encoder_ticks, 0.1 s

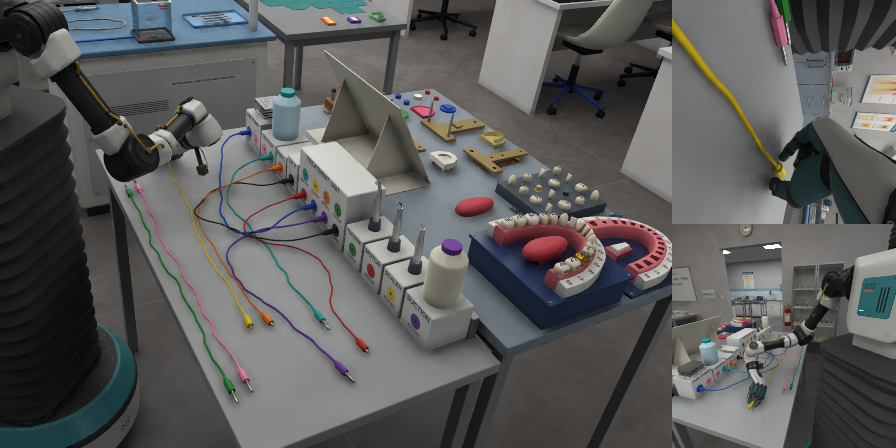R joints -1 34 94 88 -80 -140, 392 -252 13, 60 38 -71, -54 84 0, 13, tips 14 27 125, 15 66 126, 7 43 74, -10 40 66, -21 39 59. Torso joints 430. Base. Camera -1160 -1137 1022, 80 18 -57, 28 -96 9
2035,2432,3118,3053,1132,456,13,14,27,125,15,66,126,7,43,74,-10,40,66,-21,39,59,430,0,0,2048

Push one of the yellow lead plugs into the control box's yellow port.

2035,2430,3115,3050,1131,455,7,15,33,125,16,61,125,7,43,74,-10,40,66,-21,39,59,430,0,0,2048
